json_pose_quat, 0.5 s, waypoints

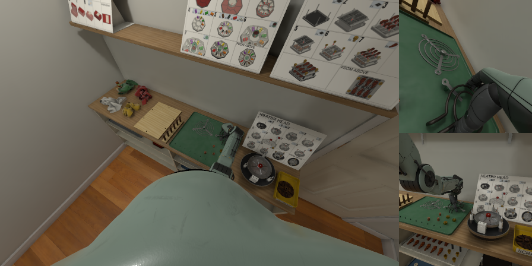R 681 -280 890, 6 -12 -99, 99 10 5, 115, tips 20 -12 148, 27 123 150, 5 122 150, -16 122 145. Base. Camera 101 -7 1807, 56 -5 -83, -10 -100 0
{"arm": {"position": [0.681, -0.280, 0.890], "rotation": [0.062, 0.669, 0.740, -0.025], "gripper": 0.115, "thumb": [0.020, -0.012, 0.148], "index": [0.027, 0.123, 0.150], "middle": [0.005, 0.122, 0.150], "ring": [-0.016, 0.122, 0.145]}, "base": [0.000, 0.000, 0.000]}

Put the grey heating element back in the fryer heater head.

{"arm": {"position": [0.681, -0.280, 0.888], "gripper": 0.095, "thumb": [0.020, 0.011, 0.152], "index": [0.027, 0.108, 0.153], "middle": [0.005, 0.113, 0.150], "ring": [-0.016, 0.115, 0.146]}}
